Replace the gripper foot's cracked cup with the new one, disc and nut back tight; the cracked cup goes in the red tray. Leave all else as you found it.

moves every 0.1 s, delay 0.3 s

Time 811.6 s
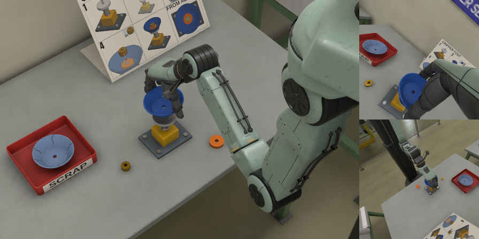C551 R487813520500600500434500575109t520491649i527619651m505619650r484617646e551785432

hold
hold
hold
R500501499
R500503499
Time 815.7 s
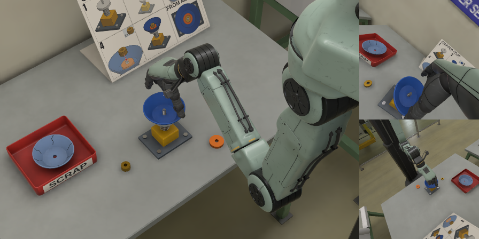C551 R487813521500600500434500575083t519487647i520625648m507554595r486548586e551785432

R515500498t500508501i500492501
R529500497t500510501i500491501
R541500497t500510500i500491500
R549500495i500490500
R553501495t500504498i500490500
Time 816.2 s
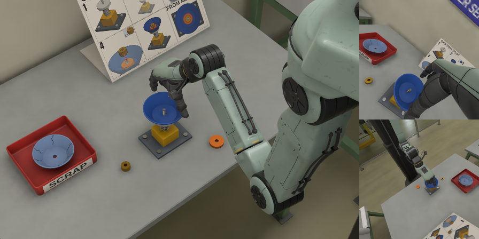C551 R492813520500600500434500575073t519493648i520618650m508553589r486548580e553786431

R551510495t500503498i500490500
R545521495t500506500i500489500
R530536497t500509500i500489500
R514548499t500511500i500495500
R505551500t500511500i500495500
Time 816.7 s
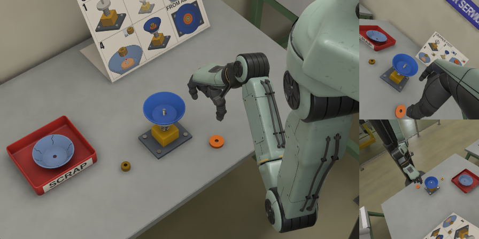C551 R518816517499600500434499575054t520504648i520602650m508553589r486548580e559787419

R501545500t500501500i500498500
R500533500t500503500i500493499m500500498r500501498
R499519499t500501500i500499500m500499500r501500500
R499509500t500505500
R500504500t500501500i500501500m500500501r500500501
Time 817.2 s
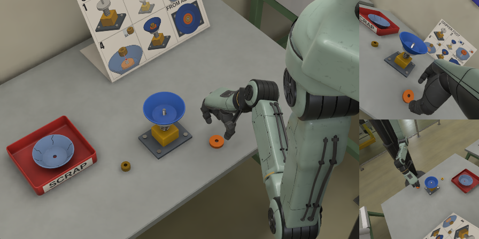C551 R525840516500600499434500575038t519515649i520592650m508553589r486548580e560786412

Rt500504500i500496500m500500499r500500499
Rt500501500i500501500m499500500r499500500
Rt500502500i499500500
Ri499503500m500500501r500500501
R500501500i500501500
